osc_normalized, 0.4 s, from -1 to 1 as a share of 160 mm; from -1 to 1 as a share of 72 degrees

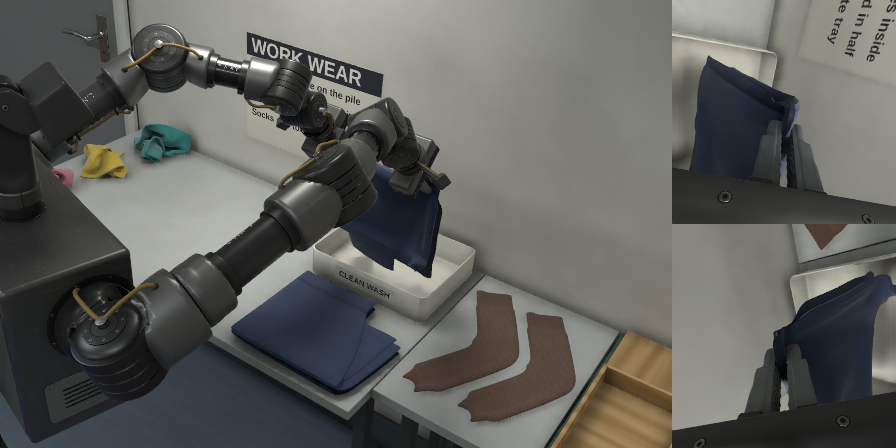R 825 -72 1069, 67 18 -72, -69 -19 -70, 8. L 771 132 1069, 68 17 -72, 69 18 70, 7. Base. Camera -227 -1005 1847, 55 64 -54, 77 -63 5

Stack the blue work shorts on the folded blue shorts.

[0.000, 0.002, -0.310, -0.009, 0.028, 0.000, 0.91, -0.001, -0.001, -0.304, -0.008, 0.034, 0.001, 0.89, 0.000, 0.000, 0.000]
